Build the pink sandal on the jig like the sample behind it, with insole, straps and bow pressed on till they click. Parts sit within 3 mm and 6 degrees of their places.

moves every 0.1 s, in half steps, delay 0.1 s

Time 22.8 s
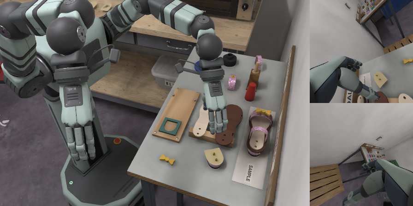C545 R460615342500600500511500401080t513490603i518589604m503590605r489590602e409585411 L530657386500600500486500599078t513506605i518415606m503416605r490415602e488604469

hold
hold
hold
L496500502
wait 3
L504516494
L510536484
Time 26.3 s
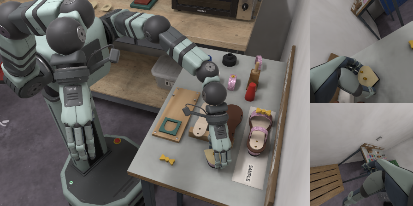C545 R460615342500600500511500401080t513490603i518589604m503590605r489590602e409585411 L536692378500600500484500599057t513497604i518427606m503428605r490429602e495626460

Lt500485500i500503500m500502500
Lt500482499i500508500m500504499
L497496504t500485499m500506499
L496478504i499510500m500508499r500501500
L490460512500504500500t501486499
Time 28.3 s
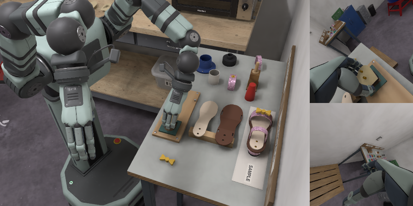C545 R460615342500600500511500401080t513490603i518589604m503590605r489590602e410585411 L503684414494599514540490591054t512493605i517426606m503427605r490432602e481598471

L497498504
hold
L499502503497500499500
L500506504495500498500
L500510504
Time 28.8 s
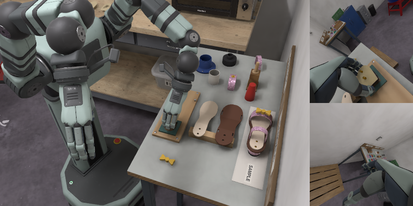C545 R460615342500600500511500401080t513490603i518589604m503590605r489590602e410585411 L503685414495599512540491591054t512493605i517426606m503427605r490432602e480598471

L499510503e513504503
L498508501e517504507
L499506503e516504505
L500504500
L501502497497500499500
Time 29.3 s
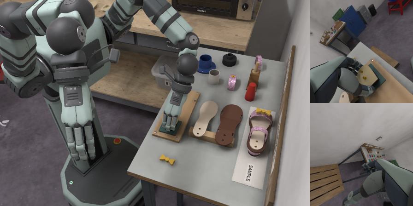C545 R460615342500600500511500401080t513490603i518589604m503590605r489590602e409585411 L503687414495599512540491591054t512493605i517426606m503427605r490432602e483598472

L500502500489500496500
L496504506483500493500
L496502509483500493500
L496502509486500494500
hold
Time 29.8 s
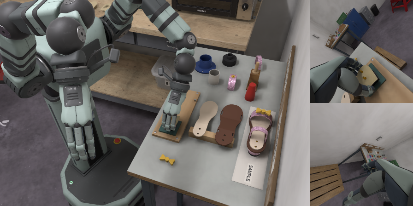C545 R460615342500600500511500401080t513490603i518589604m503590605r489590602e409585411 L503688414500600499540501592054t512493605i517426606m503427605r490432602e481596473

hold
hold
hold
L497502504t501489499i500507500m501506499
L497506504t500496500i500502500m500502500
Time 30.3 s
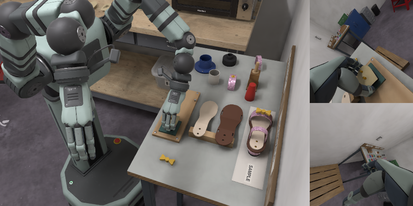C545 R460615342500600500511500401080t513490603i518589604m503590605r489590602e409585411 L503689414500600499540501592054t512493605i517426606m503427605r490432602e481596473

Lt500501500i500499500m500499500
Lr500499500
Li500499500m500499500r500498500
Lt500501500i500499500m500499500
Lt500503500i500497500m500497500r500496500
Lt500506500i500495500m500495500r500493500
Lr500491500
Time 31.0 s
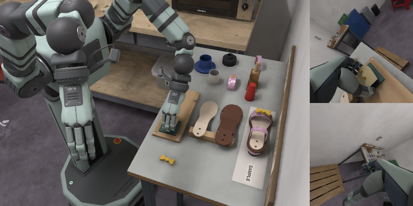C545 R460615342500600500511500401080t513490603i518589604m503590605r489590602e409585411 L503689415500600499540501592061t512497605i518422606m503423605r490428602e481597473

Li500499500r500493500
Lt501501500
hold
hold
L499486503t500504500i500496500m500496500r500496500
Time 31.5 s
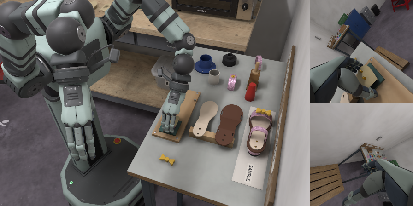C545 R460615342500600500511500401080t513490603i518589604m503590605r489590602e409585411 L503689415500600499540501592068t513501605i518420606m503420605r490420602e481597473

L501472502500498500500
L513472500499488503500
L527482500501478506500
L543488501503464510500
L556492501502452513500
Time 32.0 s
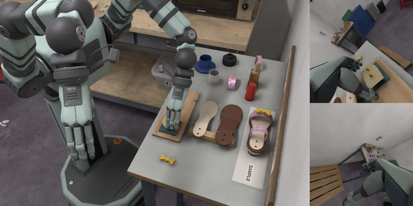C545 R460615342500600500511500401080t513490603i518589604m503590605r489590602e409585411 L508684414496600499525502597076t512505605i518416606m503416605r490416602e482595476

L562494503502448513500
L564496502500446513500
L563496500498446514500
L561498501497446513500
L562498503495446512500
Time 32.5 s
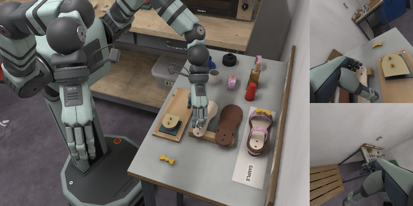C545 R460615342500600500511500401080t513490603i518589604m503590605r489590602e409585411 L525683414484599494475502597076t512505605i518416606m503416605r490416602e488596480

L562500503495446512500
L562502503493446513500
L561502501492446511500
L559502502492448511500
L557504503491448509500
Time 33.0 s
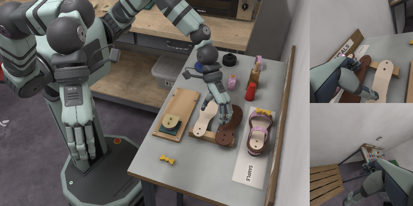C545 R460615342500600500511500401080t513490603i518589604m503590605r489590602e409585411 L542684414480595478432502573076t512505605i518416606m503416605r490416602e492598481

L553508503490452507500
L544508503491460504500
L533510504493470504500
L521510503495478503500
L510506502
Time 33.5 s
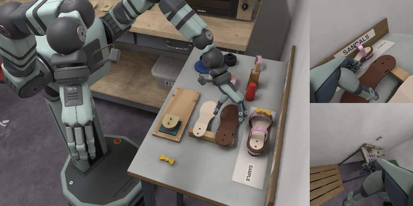C545 R460615342500600500511500401080t513490603i518589604m503590605r489590602e409585411 L554686414484592464411502546076t512505605i518416606m503416605r490416602e495601480

L501502502499496498500
hold
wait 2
L498498501
L497498499
L499498498
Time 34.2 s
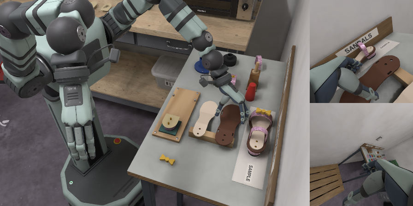C545 R460615342500600500511500401080t513490603i518589604m503590605r489590602e409585411 L554687414485592464410503544076t512505605i518416606m503416605r490416602e495601480

R496500502
hold
hold
L498516505500502500500
L499534507497502499500
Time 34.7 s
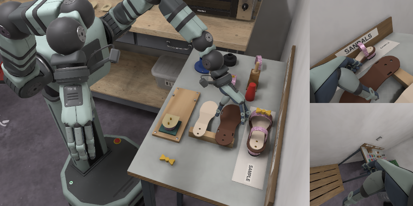C545 R460615342500600500511500401080t513490603i518589604m503590605r489590602e409585411 L554688414485592464411503545076t512505605i518416606m503416605r490416602e495602479

L499540507
L499532503
L498518501
hold
hold
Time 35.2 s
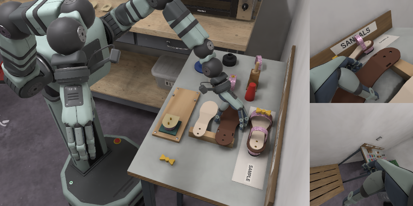C545 R460615342500600500511500401080t513490603i518589604m503590605r489590602e409585411 L554695414485592463411504545076t512505605i518416606m503416605r490416602e498606478

hold
Lt500498500i500501500m501502500r500501500
Lt500495500i500505500m501505500r500505500
Lt500492500i500508500m500508500r500508500
Lt500490500i500509500m500510500r500510500
Lt500490500i500510500m500510500r500510500
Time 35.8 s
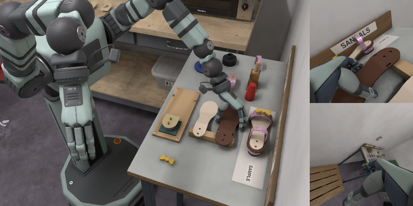C545 R460615342500600500511500401080t513490603i518589604m503590605r489590602e409585411 L554695414485592463411504545063t513498605i518423606m503423605r490423602e498605478

Lt500497500i500501500m500501500r500505500
Lt500493500i500501500m500499500r500501500
Lt500491500
L496496502t500490500i500504500m500502500r500501500
L496482502i500505500m500503500
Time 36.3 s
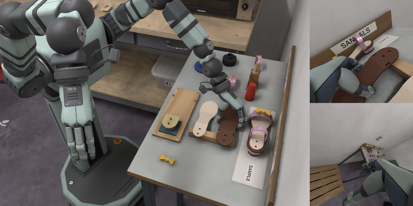C545 R460615342500600500511500401080t513490603i518589604m503590605r489590602e409585411 L554695414485592463411504545056t513495605i518426606m503426605r489425602e498605478

L491468504
L472460512i500505500
L450460521
L435468526t499491500
L426476530
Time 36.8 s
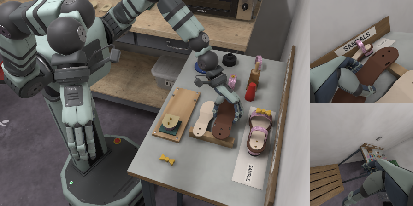C545 R460615342500600500511500401080t513490603i518589604m503590605r489590602e409585411 L547687417485592463411504545055t513495605i518427606m503427605r489425602e490596482

L426484530499500498500
L426488530e447468506
L424490531
L424492531
L425496533500498500500
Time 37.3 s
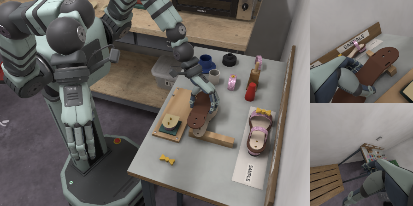C545 R460615342500600500511500401080t513490603i518589604m503590605r489590602e409585411 L527683425486592462411505545055t513495605i518427606m503427605r489425602e475587485

L428498531
L437498527
L452502520e479490513
L472512512e508498507
L489520505e524506499
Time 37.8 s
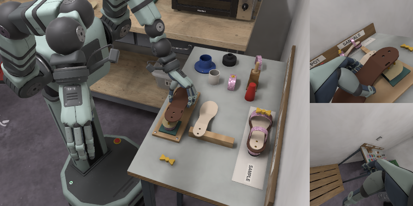C545 R459615342500600500511500401080t513490603i518589604m503590605r489590602e410585411 L511683431487592462410505544055t513495605i518427606m503427605r489425602e467583488

L497516504
hold
L498498501
hold
hold
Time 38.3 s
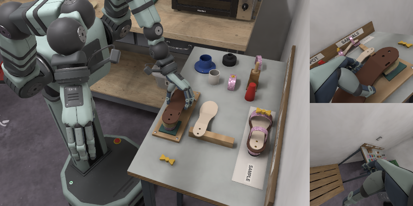C545 R460615342500600500511500401080t513490603i518589604m503590605r489590602e409585411 L510686432486592462410505544055t513495605i518427606m503427605r489425602e469584488

L502504504499504498500
L503508505501508497500
L500510504502506499500t501491500
L499510503
L496508502
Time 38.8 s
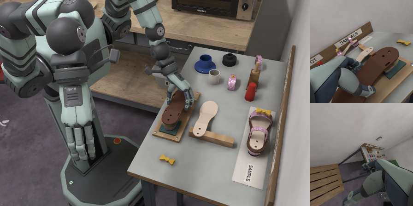C545 R460615342500600500511500401080t513490603i518589604m503590605r489590602e409585411 L511688432486592463412505547055t513495605i518427606m503427605r489425602e473585487

L498504501
L498502501
L499502503
L499508503
L499510503
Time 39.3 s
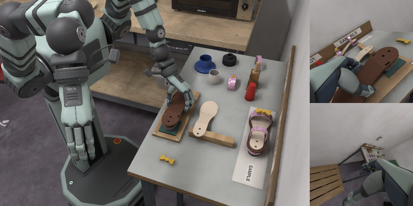C545 R460615342500600500511500401080t513490603i518589604m503590605r489590602e409585411 L511690432486592463412506547055t514495605i518427606m503427605r489425602e474586486

L498506501
hold
hold
L499498503
L499500503t499493500i500504500
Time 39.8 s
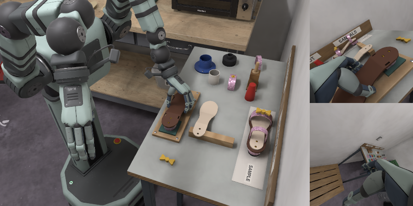C545 R460615342500600500511500401080t513490603i518589604m503590605r489590602e409585411 L511691432486592463412505547055t514495605i518427606m503427605r489425602e474586485

L501502502t500498500i500501500m500501500r500501500
L500504500500502500500t500501500i500499500m500499500r500499500
hold
Li500499500m500499500r500499500
L499500503t500501500i500499500m500498500r500498500
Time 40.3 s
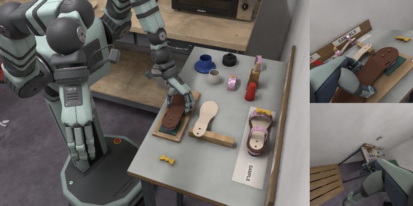C545 R460615342500600500511500401080t513490603i518589604m503590605r489590602e409585411 L511692432486592463412505548058t514497605i518425605m503426605r489424602e475587485

Lt500503500i500497500m500496500r500496500
Lt500504500i500496500m500496500
Lt500503500i500497500m500496500
L498496501t499498500i500501500m500501500r500502500
L498484501r500503500
L502472499t500492500i500504500m500503499
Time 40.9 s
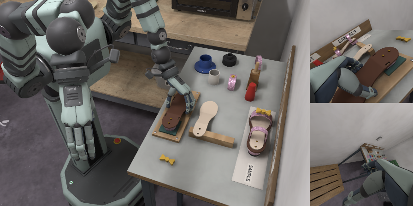C545 R460615342500600500511500401080t513490603i518589604m503590605r489590602e409585411 L511691432486592464412505548062t513498605i518423606m503423606r489422602e475586486

L520466495t500499500i500501500m500501500
L540468487498498501500t500497500i500502500m500501500
L564476477497498504500t499502500i500499500
L577488470497498504500
L576498473499496503500t500502500i500499500
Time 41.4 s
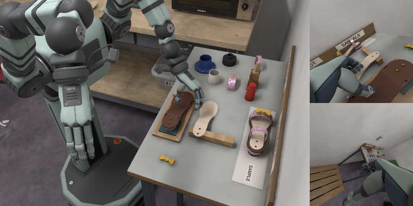C545 R460615342500600500511500401080t513490603i518589604m503590605r489590602e410585411 L524684427484591462412504547058t513496605i518424606m503425605r489423602e480587490

L564504477498496501500
L544508485498498501500
L526512489
L512508496
hold
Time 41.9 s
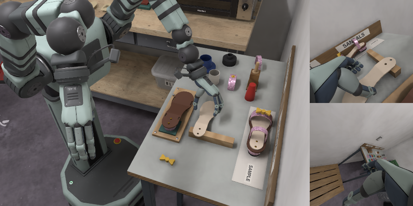C545 R460615342500600500511500401080t513490603i518589604m503590605r489590602e409585411 L535687423484591462411504545059t513496605i518424606m503425605r489423602e488592487

hold
L498498501
L498500501
L500516500497500499500
L501534502496502500500
L501536502
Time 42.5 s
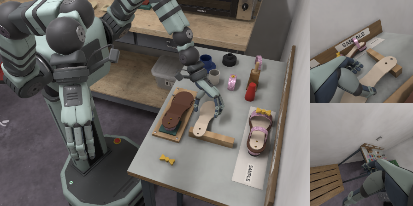C545 R459615342500600500511500401080t513490603i518589604m503590605r489590602e409585411 L535690423484590460411504546059t513496605i518424606m503425605r489423602e490594486

L501530502
L498518501
hold
L496498502
hold
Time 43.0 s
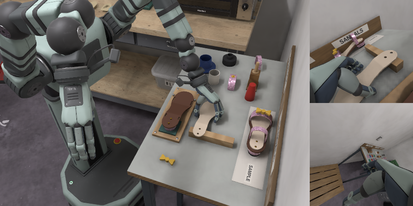C545 R460615342500600500511500401080t513490603i518589604m503590605r489590602e409585411 L535695423484590460411505546059t513496605i518424606m503425605r489423602e493596485

Li500501500m500502500r500501500
Lt500496500i500504500m500505500r500505500
Lt500493500i500508500m500508500r500508500
Lt500490500i500510500m500510500r500510500
Lt500490500i500511500m500505500r500510500
Lt500497500i500504500m500505500r500505500
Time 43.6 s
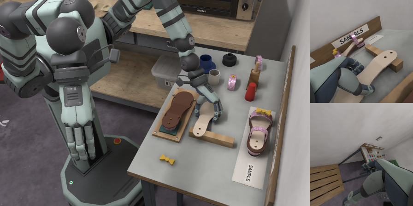C545 R460615342500600500511500401080t513490603i518589604m503590605r489590602e409585411 L535695423484590460411505546042t513489605i518433606m503434605r489432602e493596485

Lt500500499m500501500r501500500
Lt500495499i500502499m500501499r500501500
L498496501t500490499i500504499m500501499
L496482502t500491499
L493466504t500491499i500505500m500503500
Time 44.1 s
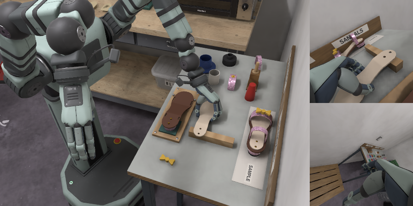C545 R460615342500600500511500401080t513490603i518589604m503590605r489590602e409585411 L535694423484590460411505546040t513488604i518436605m503436605r489434603e492595485

L479454511502500499500
L462448517504500498500
L445456523505500497500
L435468526504500496500
L428480527505500497500
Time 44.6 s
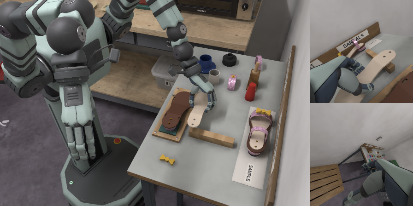C545 R460615342500600500511500401080t513490603i518589604m503590605r489590602e409585411 L526683427485591462411505546040t513488604i518436606m503436605r489434603e479586490

L431488528505500497500
L443494524
L458500519504500498500
L477512512
L491520504500502500500
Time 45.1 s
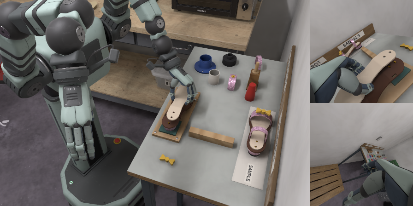C545 R459615342500600500511500401080t513490603i518589604m503590605r489590602e410585411 L512681432487593466411505546040t513488604i518436606m503436605r489434603e467582491

L498516501
hold
hold
hold
L497504504499502498500
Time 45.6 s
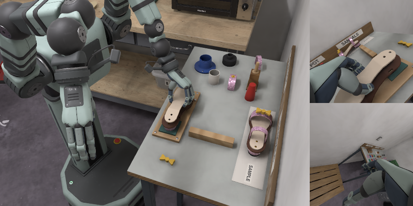C545 R460615342500600500511500401080t513490603i518589604m503590605r489590602e409585411 L511684432487593465412505547040t513488604i518436606m503436605r489434603e469583490

L499510503498504496500
L498512501
L498512501
L498510501
L500506500
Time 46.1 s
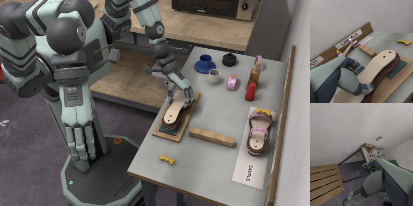C545 R460615342500600500511500401080t513490603i518589604m503590605r489590602e409585411 L511687433488593465413507548040t513488604i518436606m503436605r489434603e472584488

L498502501t499492499r501502499
L497502504e497504490
L497502504e499504489
L498502501e504504494
hold
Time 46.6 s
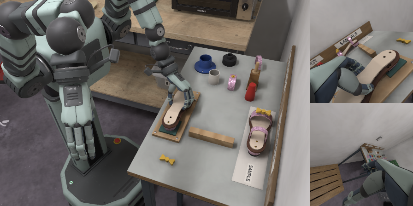C545 R460615342500600500511500401080t513490603i518589604m503590605r489590602e409585411 L511688433488593465413507548040t513488604i518436606m503436605r490434602e472585487

hold
hold
L501498502499502498500t500496500i500502500m500501500r500501500
Lt501500500i500499500m500501500r500501500
L501500502500502500500t500501500m500499500r500499500
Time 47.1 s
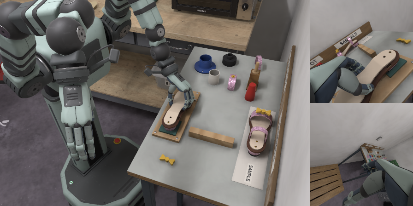C545 R460615342500600500511500401080t513490603i518589604m503590605r489590602e409585411 L512688432488593465413507549041t513489604i518435606m503436605r490434602e472585487

Li500499500
L498498501t499501500i500499500m500498500r500498500
Li500498500m500498500r500498500
Lt500505500i500495500m500495500r500495500
Lt500504500i500494500m500494500
